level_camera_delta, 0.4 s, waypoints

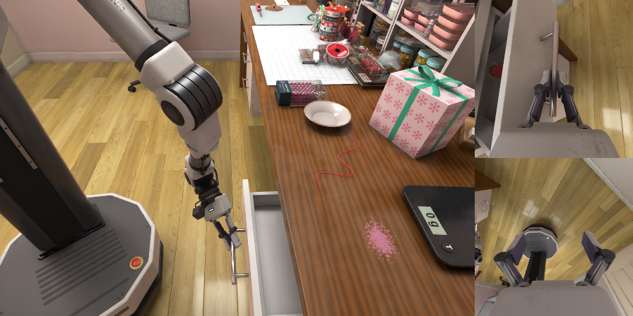R -353 258 -220, 0 100 0, -78 0 -62, 96. L -5 683 366, 46 56 -69, -80 59 -5, 11. Camera 1197, 1 69 72, 100 -1 0

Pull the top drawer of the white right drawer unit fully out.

R499500500500500500500 L333501492499501501489
